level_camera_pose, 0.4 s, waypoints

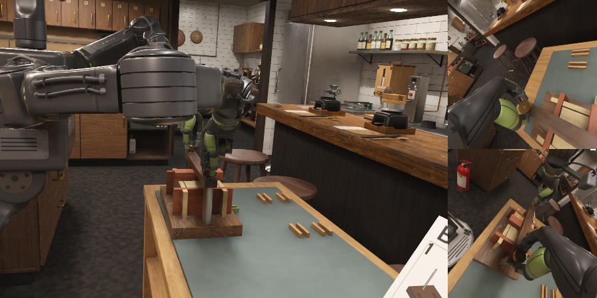R -15 247 858, 0 100 0, -22 0 98, 25, tips 15 27 124, 23 67 125, 6 67 125, -10 40 60, -21 40 54. L -81 246 1106, 1 100 0, -39 1 -92, 24, tips 16 -27 125, 24 -66 126, 6 -66 126, -10 -40 59, -21 -40 54. Base. Camera 422, 2 22 98, 100 -7 0
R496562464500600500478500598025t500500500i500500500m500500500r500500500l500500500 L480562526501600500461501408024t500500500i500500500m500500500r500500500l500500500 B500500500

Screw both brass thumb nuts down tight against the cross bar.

R496562465500600501537499593011t501514497i499492498m499493498r500501497l500500498 L480562527500600500415500447009t500484496i499508498m500508497r499498497l500498497
